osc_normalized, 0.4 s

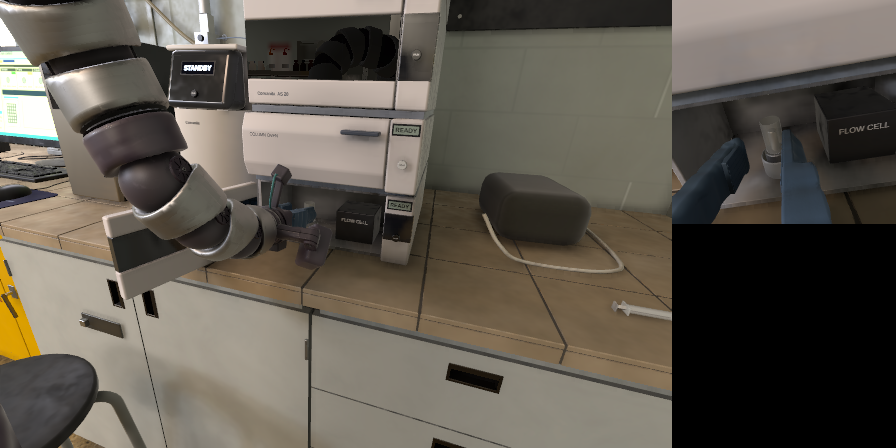R 578 -449 74, 70 -69 -20, -70 -71 0, 40. Camera -49 -191 312, 83 -43 -36, -45 -89 4

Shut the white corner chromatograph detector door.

[-0.286, 0.271, 0.067, 0.026, 0.025, 0.006, 0.32]
